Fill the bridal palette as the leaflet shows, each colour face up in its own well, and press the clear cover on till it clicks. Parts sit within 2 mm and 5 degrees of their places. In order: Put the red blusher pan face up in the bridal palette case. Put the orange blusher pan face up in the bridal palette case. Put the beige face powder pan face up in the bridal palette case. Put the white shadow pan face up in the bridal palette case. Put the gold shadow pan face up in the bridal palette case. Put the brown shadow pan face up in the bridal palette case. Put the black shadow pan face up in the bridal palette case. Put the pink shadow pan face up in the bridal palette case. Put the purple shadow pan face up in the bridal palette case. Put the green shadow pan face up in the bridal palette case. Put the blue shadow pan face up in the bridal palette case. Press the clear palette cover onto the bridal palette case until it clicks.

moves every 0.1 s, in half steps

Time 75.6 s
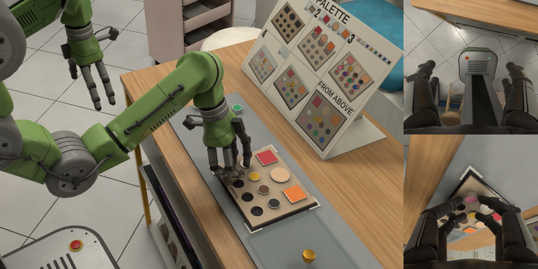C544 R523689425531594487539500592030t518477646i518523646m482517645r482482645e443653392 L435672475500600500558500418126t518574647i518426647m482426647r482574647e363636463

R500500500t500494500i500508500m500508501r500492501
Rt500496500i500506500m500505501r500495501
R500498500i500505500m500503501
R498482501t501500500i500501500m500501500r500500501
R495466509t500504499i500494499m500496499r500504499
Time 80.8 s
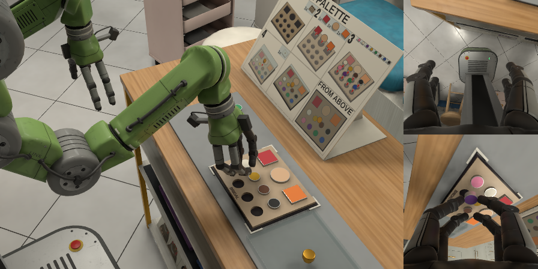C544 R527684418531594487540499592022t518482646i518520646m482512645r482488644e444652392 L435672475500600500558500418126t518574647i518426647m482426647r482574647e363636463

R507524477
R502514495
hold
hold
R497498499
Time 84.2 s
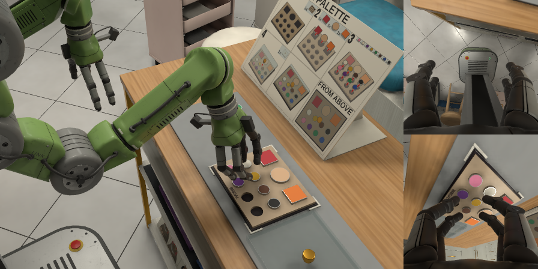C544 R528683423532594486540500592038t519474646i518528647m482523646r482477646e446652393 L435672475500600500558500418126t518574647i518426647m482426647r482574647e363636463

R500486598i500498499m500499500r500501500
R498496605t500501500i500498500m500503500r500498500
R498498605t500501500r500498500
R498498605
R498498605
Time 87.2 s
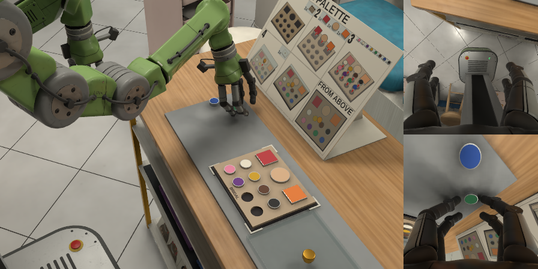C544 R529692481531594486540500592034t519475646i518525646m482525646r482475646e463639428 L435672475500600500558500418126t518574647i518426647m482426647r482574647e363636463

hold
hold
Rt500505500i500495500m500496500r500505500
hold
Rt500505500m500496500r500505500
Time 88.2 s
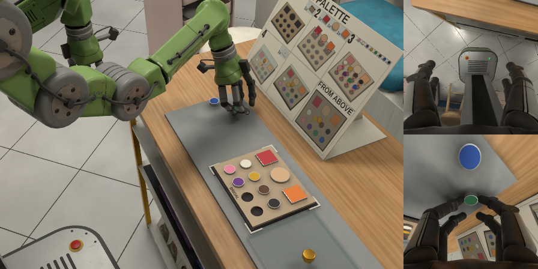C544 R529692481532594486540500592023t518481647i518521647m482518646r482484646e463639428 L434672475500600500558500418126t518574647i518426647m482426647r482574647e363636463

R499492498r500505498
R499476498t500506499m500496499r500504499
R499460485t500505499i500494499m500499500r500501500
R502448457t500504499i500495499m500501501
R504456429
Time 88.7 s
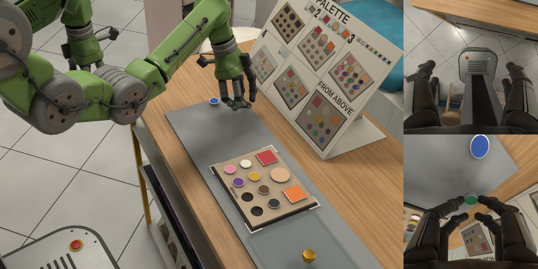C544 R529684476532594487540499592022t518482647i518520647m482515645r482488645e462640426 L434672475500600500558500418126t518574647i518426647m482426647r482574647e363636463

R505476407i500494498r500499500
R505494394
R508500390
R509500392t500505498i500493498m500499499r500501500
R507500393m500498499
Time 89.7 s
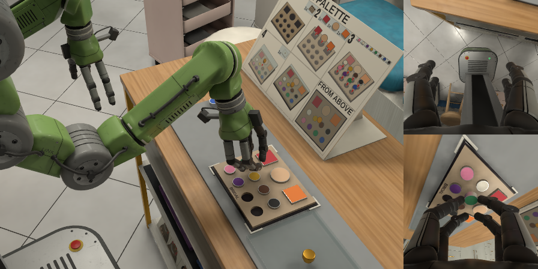C544 R532682420532594487539499592022t518482647i518520647m482514645r482488645e450651395 L435672475500600500558500418126t518574647i518426647m482426647r482574647e363636463

R505506398
R505514420t500504499m500501500e479504474
R501522455i499494499m500502501r500499501e484504485
R498522481e490504494
R497514495r500499500e495504498
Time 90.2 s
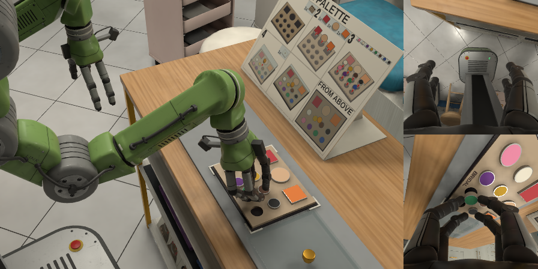C544 R533687406531594487540500592022t518482647i518520647m482515645r482487646e445653389 L435672475500600500558500418126t518574647i518426647m482426647r482574647e363636463

R499506498
hold
hold
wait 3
R496498502
hold
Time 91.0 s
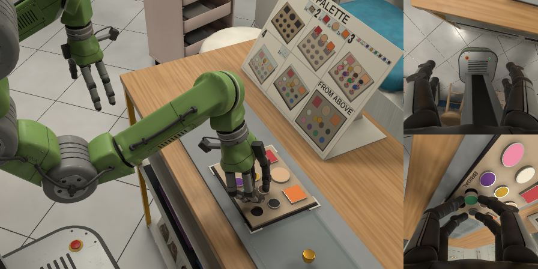C544 R533688406532594486540500592022t518482647i518520647m482515645r482487645e445653389 L435672475500600500558500418126t518574647i518426647m482426647r482574647e363636463

hold
hold
R497502499
R496508500
R496510500
R498508501
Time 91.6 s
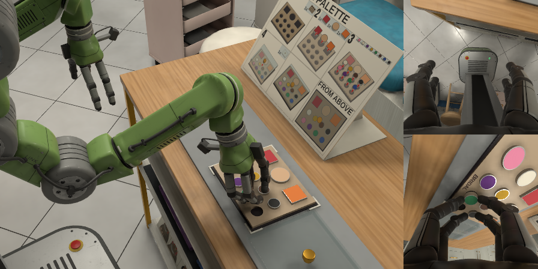C544 R532689406531594486540500592022t518482647i518520647m482515645r482487645e444654389 L435672475500600500558500418126t518574647i518426647m482426647r482574647e363636463

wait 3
Rt500502499i499497499
Rt500501500i500500501
Rt500499500i500501500m500501500r500499500
Rt500498500i500502500m500502500r500498500
Rt500498500i500503500m500503500r500497500
Rt500497500i500504500m500504500r500496500
Rt500493500i500507500m500506501r500492501
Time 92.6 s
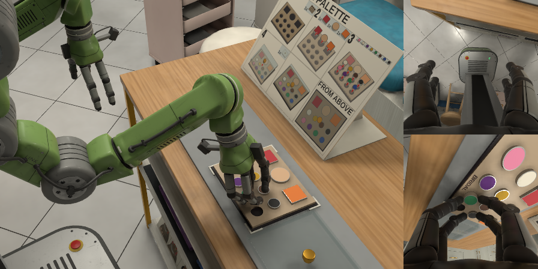C544 R532689406532594486540500592026t518480647i518521647m482518645r482484645e444654389 L435672475500600500558500418126t518574647i518426647m482426647r482574647e363636463

Rt500493500i500508500m500506501r500492501
Rt500494500m500505501r500493501
Ri500505501
R497492499
R498476501t500501500i500501500
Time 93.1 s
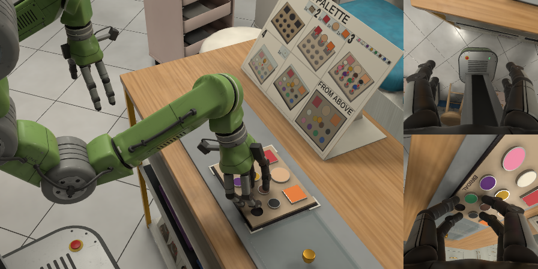C544 R532689406531594486540500592040t518472647i518529647m482524647r482476646e444654389 L435672475500600500558500418126t518574647i518426647m482426647r482574647e363636463

R493464523t500503499i500496499m500497499r500503499
R483466559t500505499i500492498m500493498r500507499
R477474588t500501500i500499500m500501500r500500501
R475486602i500500501r500497501
R474496609i500501501
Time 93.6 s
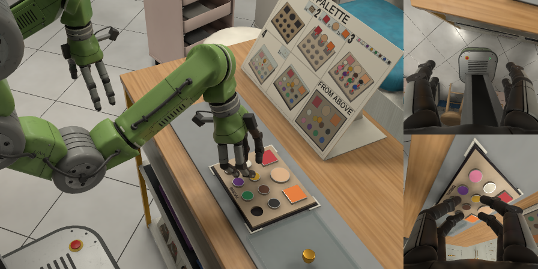C544 R528682423532594486540500592034t518475646i518525646m482523646r482478646e447651394 L435672475500600500558500418126t518574647i518426647m482426647r482574647e363636463

R472500610
R472498608
R471498607
R471498607
R473498608
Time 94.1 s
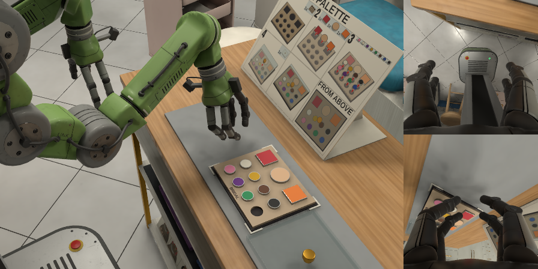C544 R522682452532594485540501592034t518475646i518525647m482525646r482475647e452648408 L435672475500600500558500418126t518574647i518426647m482426647r482574647e363636463

R473498608
R473498608
R473500606
R473502603
R479510583
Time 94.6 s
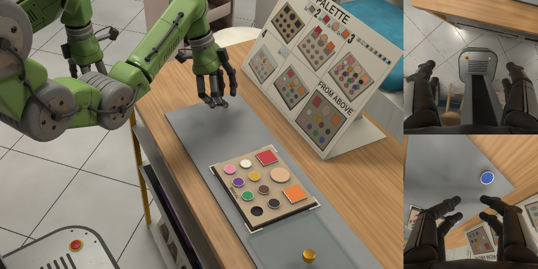C544 R515683481532594485540501592034t518475646i518525647m482525646r482475647e456641426 L435672475500600500558500418126t518574647i518426647m482426647r482574647e363636463

R487520552
R495522522
R500512504
R501504497
hold
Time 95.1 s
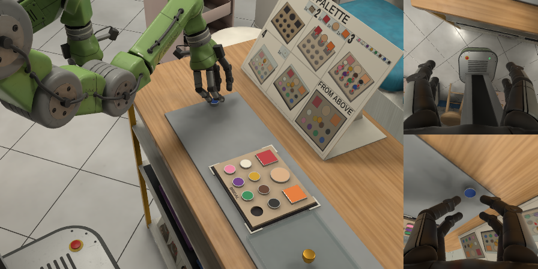C544 R513687489532594486540500592034t518475646i518525647m482525646r482475647e456639431 L434672475500600500558500418126t518574647i518426647m482426647r482574647e363636463

hold
hold
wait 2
R501498497
hold
hold
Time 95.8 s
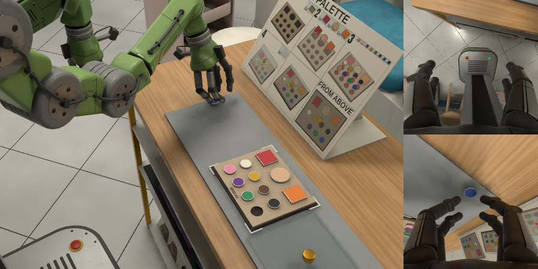C544 R514687488532594486540500592034t518475646i518525647m482525646r482475647e456640430 L434672475500600500558500418126t518574647i518426647m482426647r482574647e363636463

hold
R498512496
R500526496
R500526496
R501516497
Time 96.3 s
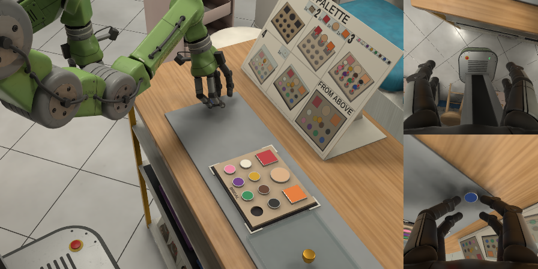C544 R514691488531594486540500592034t518475646i518525647m482525646r482475647e456641430 L434672475500600500558500418126t518574647i518426647m482426647r482574647e363636463

R498510496
hold
hold
hold
Rt500504500i500495500m500496500r500505500
hold
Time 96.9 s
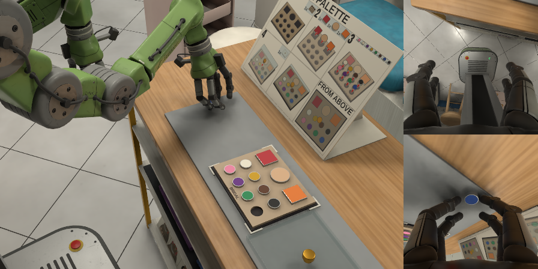C544 R514692488532594486540500592030t518477646i518523647m482523646r482477647e456641430 L434672475500600500558500418126t518574647i518426647m482426647r482574647e363636463

Rt500504500i500495500m500496500r500505500
Rt500504500i500495500m500496500r500505500
Rt500504500i500495500m500496500
Rt500501500i500497499m500498500r500502499
Rt500503499i500494498m500496499r500505498
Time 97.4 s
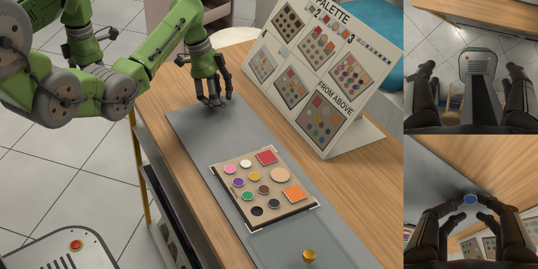C544 R514692488532594486540500592023t518480647i518519647m482518646r482483646e456641430 L434672475500600500558500418126t518574647i518426647m482426647r482574647e363636463

hold
R499490498t500505499i500493498m500495499r500505499
R499472498t500504499i500494499m500498500r500502500
R505458482m500499500
R512452450
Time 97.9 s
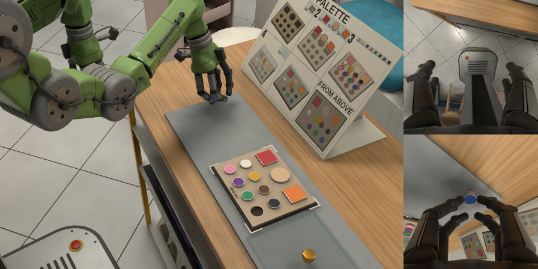C544 R514686485532594487540500592022t518481647i518519647m482514646r482488645e456641429 L434672475500600500558500418126t518574647i518426647m482426647r482574647e363636463

R520460420i500494498
R526478399
R530496391
R531502388
R529500389t500505498m500499499r500501499
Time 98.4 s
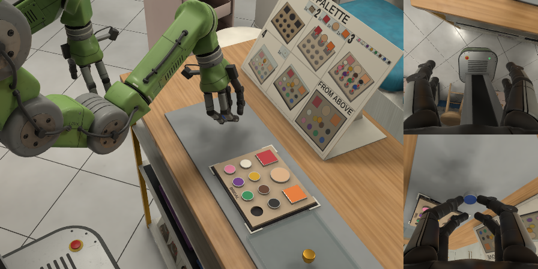C544 R521682459532594487539499592022t518481647i518519647m482514645r482488645e454647413 L435672475500600500558500418126t518574647i518426647m482426647r482574647e363636463

R529500387i500493497m500498499r500502499
R529500387
R529500389
R529500389i500493498
R529502387
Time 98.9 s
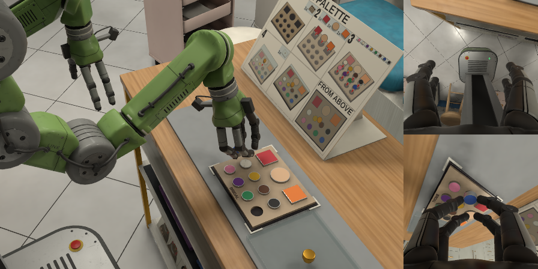C544 R529682429531594487539499592022t518481646i518519646m482513645r482489644e450651398 L435672475500600500558500418126t518574647i518426647m482426647r482574647e363636463

R528500390
R528498390
R528500392
R527506394
R522514415
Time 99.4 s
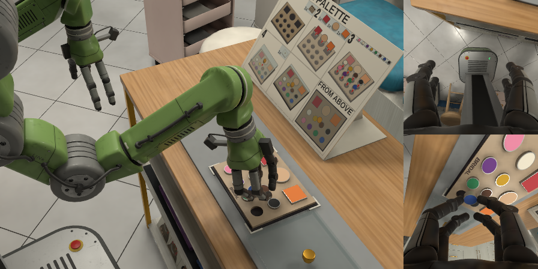C544 R536683401531594487540500592022t518481646i518519646m482512645r482489644e448653390 L435672475500600500558500418126t518574647i518426647m482426647r482574647e363636463

R512522450
R503524479
R499514494t500504499i500494498m500501500r500499500
R497504499i500494499r500498501
hold
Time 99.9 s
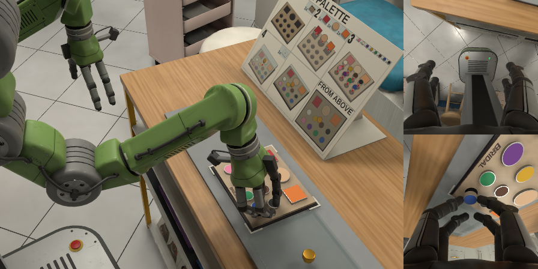C544 R538687396531594486540500592022t518481646i518519647m482513645r482488645e447654388 L435672475500600500558500418126t518574647i518426647m482426647r482574647e363636463

hold
Re500488500
hold
hold
R498504501
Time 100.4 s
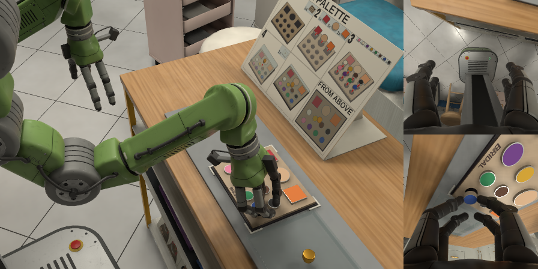C544 R538687396531594486540500592022t518481646i518519647m482513645r482488645e447654388 L435672475500600500558500418126t518574647i518426647m482426647r482574647e363636463

R498508501
R498508501
R498506501
hold
hold
hold
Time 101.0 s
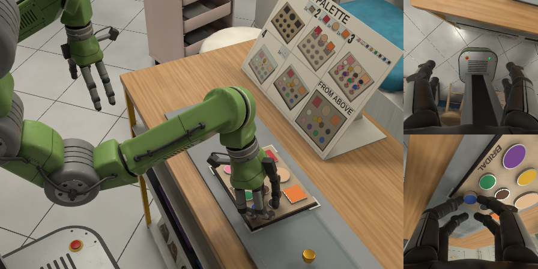C544 R537689397532594486540500592022t518481647i518519647m482513645r482488645e447654388 L435672475500600500558500418126t518574647i518426647m482426647r482574647e363636463

R499500498
Rt500502499i500497499
Rt500499500i500499500
Ri500501500m500501500r500499500
Rt500499500i500502500m500502500r500498500
Rt500498500i500503500m500503500r500497500
Rt500497500i500504500m500504500r500496500
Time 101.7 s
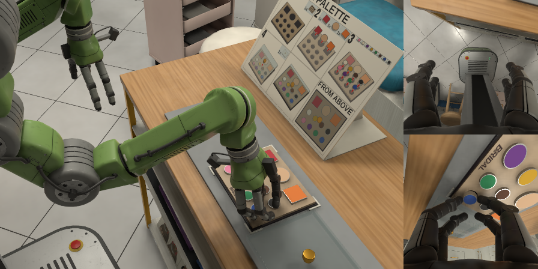C544 R537689397531594486540500592025t518478646i518520647m482515645r482486645e447654388 L435672475500600500558500418126t518574647i518426647m482426647r482574647e363636463

Rt500493500i500508500m500508501r500491501
R498500501t500493500i500509500m500508501r500491501
Rt500494500m500507501r500492501
Rt500499500i500506501m500504501
R499490498500502500500t500502500i500502501
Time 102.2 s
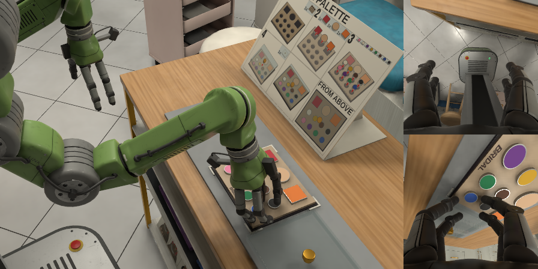C544 R537689397531594486540500592040t518472646i518527646m482524646r482476646e447654388 L435672475500600500558500418126t518574647i518426647m482426647r482574647e363636463

R499474498500504500500i500497500m500497500r500503500
R510456484500512500500t500504499i500492498m500494499r500507499
R526446457500526500500t500504499i500492498
R542456429500536500500t500501501i500501501m500503501r500496501
R552478414500538500500t500499501i500504501r500494501
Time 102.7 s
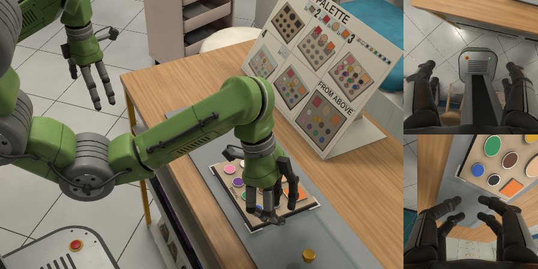C544 R544679386528594481558500582031t518476646i518523646m482522646r482478646e455650388 L434672475500600500558500418126t518574647i518426647m482426647r482574647e363636463

R548494420500530500500i500504501m500505501
R534498442500516500500
R520498466499506498500
R508496485
R500498496
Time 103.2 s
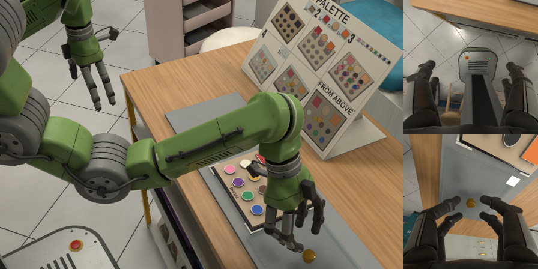C544 R551679374526594478566499575035t518475647i518525646m482525647r482475647e463648385 L435672475500600500558500418126t518574647i518426647m482426647r482574647e363636463

hold
hold
hold
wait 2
R496498502
hold
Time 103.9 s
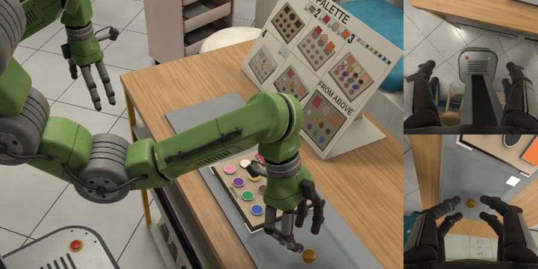C544 R551679375526594478566500575035t518475647i518525646m482525647r482475647e463648385 L435672475500600500558500418126t518574647i518426647m482426647r482574647e363636463

hold
hold
R506502493
R516510483
R530520470
R538528464500500500500
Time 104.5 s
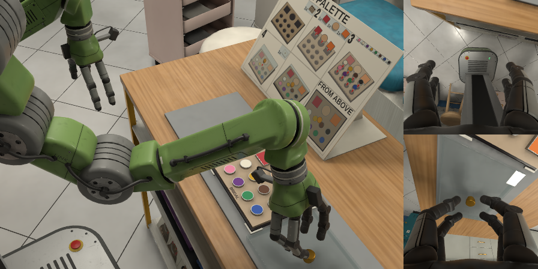C544 R555682371526594478566500575035t518475647i518525646m482525647r482475647e466648384 L435672475500600500558500418126t518574647i518426647m482426647r482574647e363636463

R528530471
R515526484
R504514494
R499504498
hold
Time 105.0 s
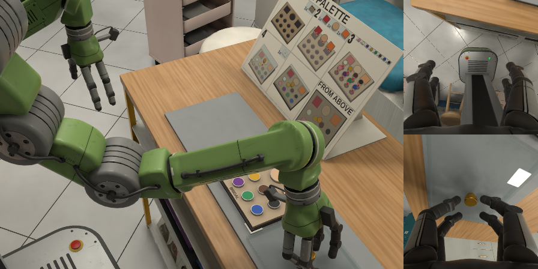C544 R559688367525594478566500575035t518475647i518525646m482525647r482475647e469648383 L435672475500600500558500418126t518574647i518426647m482426647r482574647e363636463

hold
hold
Rt500506500i500495500m500494500r500506500
Rt500511500i500489500m500489500r500511500
Rt500503499i500495499m500495499r500505499
Rt500509497i500487496m500487496r500513496
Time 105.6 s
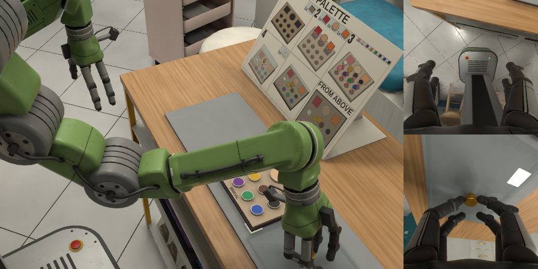C544 R559688367526594478566500575021t518482647i518519647m482518647r482482647e468648383 L435672475500600500558500418126t518574647i518426647m482426647r482574647e363636463

Rt500501500i500500499m500496500r500503500
Rt500505499i500494499m500495499r500505499
Rt500511496i500485495m500490496r500511496
Rt500517493i500476490m500481490r500520490
R498490501
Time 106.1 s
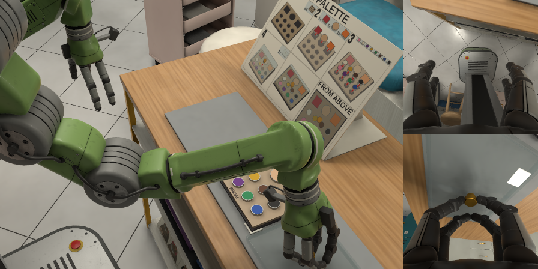C544 R559688367526594478566500575018t518483646i518517646m482506642r482494642e468648383 L435672475500600500558500418126t518574647i518426647m482426647r482574647e363636463

R498474501t500517493i500475489m500486494r500513494
R494456512t500517493m500487494
R485442534
R474450561
R463472586
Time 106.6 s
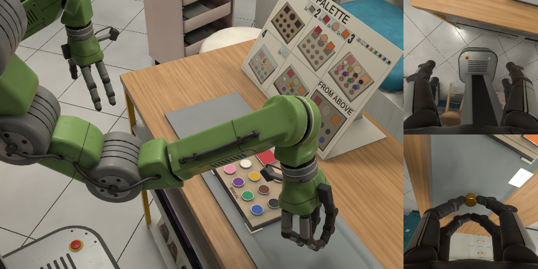C544 R557678374526594478566499575017t518484646i518517646m482505642r482494643e468646385 L435672474500600500558500418126t518574647i518426647m482426647r482574647e363636463

R458492599
R457498602i500477490m500488494r500512494
R457500602
R458498604
R461502600
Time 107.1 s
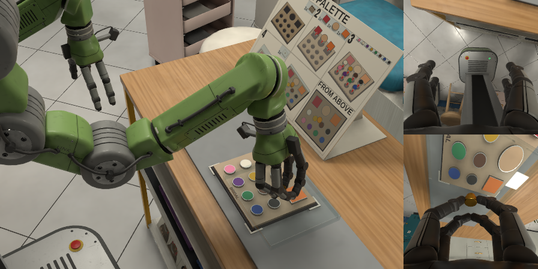C544 R546677401526594477566500575017t518484646i518517646m482505642r482494643e462647394 L435672475500600500558500418126t518574647i518426647m482426647r482574647e363636463

R460512594
R469522570
R484530536t500516494m500489495r500511495e488502508 Le500502500
R494526510
R496516502
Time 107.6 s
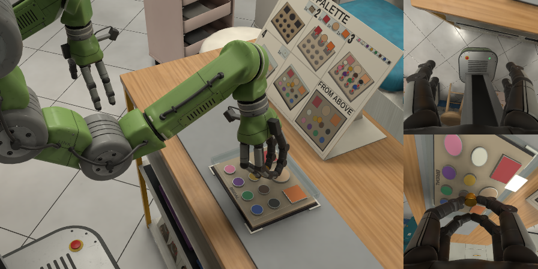C544 R541683416526594477566500575017t518484647i518517646m482506643r482494643e459648398 L435672475500600500558500418126t518574647i518426647m482426647r482574647e363636463

Rt500515493i500479491m500490495r500510495
Rt500514494i500480492m500491496r500509496
Rt500513494i500481492m500492496r500508496
Rt500513495i500482493m500493497r500507497
hold
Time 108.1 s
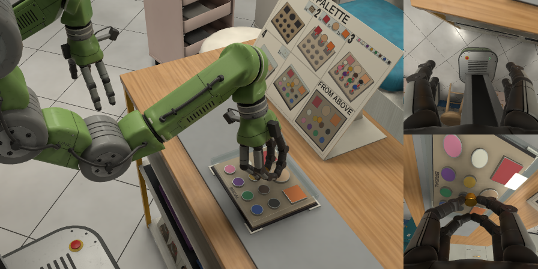C544 R540683416526594477566500575017t518484646i518517646m482506643r482494643e459648398 L435672475500600500558500418126t518574647i518426647m482426647r482574647e363636463

R499500498
R499502498
R497504499500498500500t500512495m500493497r500507497
R497506499i500483494m500494497r500506497
R497508499
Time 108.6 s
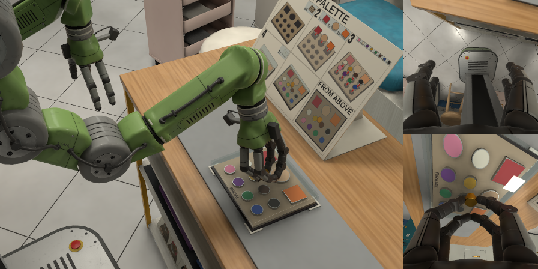C544 R541685416526594478566500575018t518484646i518517646m482506643r482494643e458649398 L435672475500600500558500418126t518574647i518426647m482426647r482574647e363636463

R497508499
hold
hold
R497500499500504500500t500513495i500481493m500492497r500508497e504512505
R497496499500506500500e507510506
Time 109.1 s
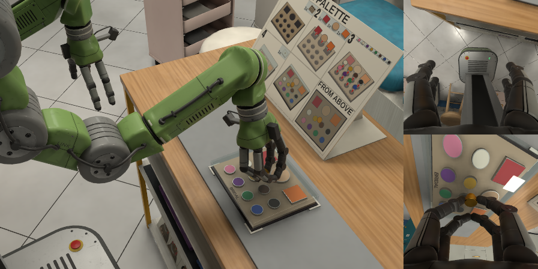C544 R540685416526594478566500575018t518484646i518517646m482506643r482494643e459650398 L434672475500600500558500418126t518574647i518426647m482426647r482574647e363637463

Re504504505
hold
R496500497t500512495i500483493m500494496r500506496
R497504499
R497506499t500511495i500485494m500495497r500505497
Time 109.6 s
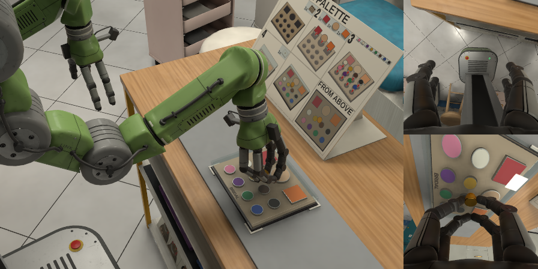C544 R540685416525594477568500574018t518484646i518517646m482506643r482494643e459651398 L435672475500600500558500418126t518574647i518426647m482426647r482574647e363637463

R498504501t500512495i500483493m500494497r500506497
Rt500513495i500481493m500492497r500508497
Rt500514494i500479491m500490496r500510496
Rt500515494m500490495r500510495
Rm500490495r500510495
R497500499t500514494i500480492m500491496r500509496
R497508499
R497514499
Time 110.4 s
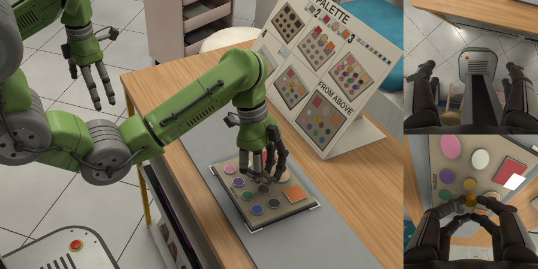C544 R540686416526594477568499574017t518484646i518517646m482506643r482494643e459651398 L434672475500600500558500418126t518574647i518426647m482426647r482574647e363637463

R497518499
R497522499
R497526499t501515494i500479492m500490495r500510495
R497526499499500503500i500478491m500489494r500511494
Rt501517493i500476489m500487493r500513493
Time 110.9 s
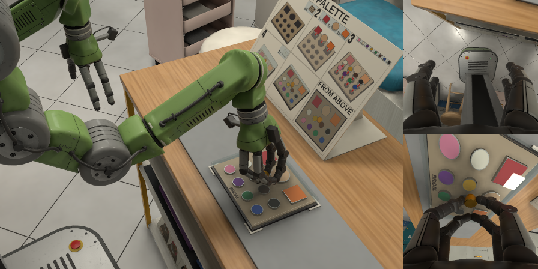C544 R541687416526594478568499574017t518484646i518517646m482505643r482494643e459651398 L434672475500600500558500418126t518574647i518426647m482426647r482574647e363637463

hold
hold
R496512500i500476490
R496502500
R497494499
